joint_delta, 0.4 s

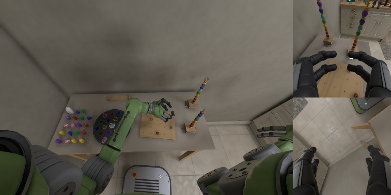R joints 63 5 80 23 128 137 6, 300 -634 219, 0 0 -100, 51 86 0, 126, tips 18 -74 147, 18 74 147, -18 74 147, -18 -74 147. L joints -20 -34 70 63 72 -79 51, 458 -125 187, 22 -82 -53, -97 -26 0, 24, tips 18 20 131, 18 -20 130, -18 -20 130, -18 20 131. Torso joints 775. Base. Camera 105 2 812, 58 4 -81, 6 -100 0

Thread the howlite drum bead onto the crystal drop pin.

L648682400321670283341501t500500500i500501500m500501500r500500500 B500500500
